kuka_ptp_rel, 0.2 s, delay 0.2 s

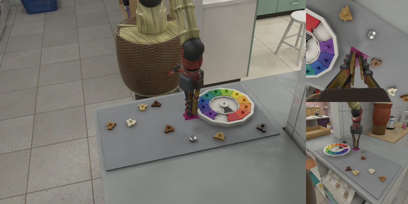R joints 21 26 31 86 -1 37 -29, 589 -212 98, 0 -1 -100, 15 -99 1, 10. Torso joints 316. Base. Camera 1355 -892 922, -67 44 -60, 58 81 -6

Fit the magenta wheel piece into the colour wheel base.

PTP_REL {A1 -3.94, A2 1.02, A3 -0.32, A4 -1.23, A5 0.44, A6 0.25, A7 12.69}
GRIP(6.6)
